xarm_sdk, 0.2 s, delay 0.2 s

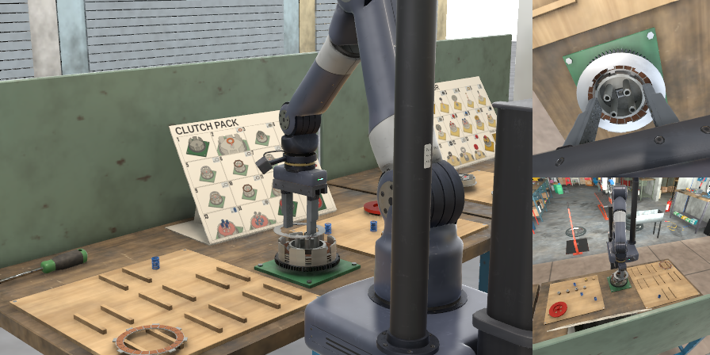R 421 -42 960, 1 1 -100, 99 13 1, 55. Base. Camera -747 916 1422, 78 -58 -23, -60 -80 -2
arm.set_servo_cartesian([421.2, -41.9, 960.1, 179.6, -0.5, 97.7])
arm.set_gripper_position(428)
base.move(0.0, 0.0, 0.0)

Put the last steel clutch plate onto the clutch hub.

arm.set_servo_cartesian([416.8, -59.2, 953.3, 179.8, -0.1, 97.7])
arm.set_gripper_position(448)
base.move(0.0, -0.1, 0.0)
